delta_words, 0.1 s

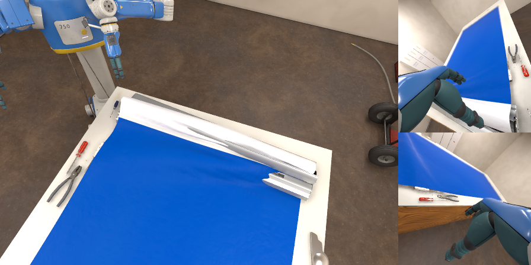R -778 873 689, 1 100 2, 37 1 -93, 66, tips 15 -8 124, 16 101 125, 6 44 74. L -315 797 804, -2 100 -2, -36 1 93, 95, tips 15 8 124, 23 -101 126, 6 -104 125. Base. Camera 1161, 3 85 52, 100 -4 0

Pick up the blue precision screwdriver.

R right 31 down 19 away 16 tipaway 3 ccw 5 tipright 3 close 10t500511502i500490502m501500499 L down 8 near 2 tipnear 4 ccw 5 tipleft 3 close 8t500495500i501504500m500505500 B500500500
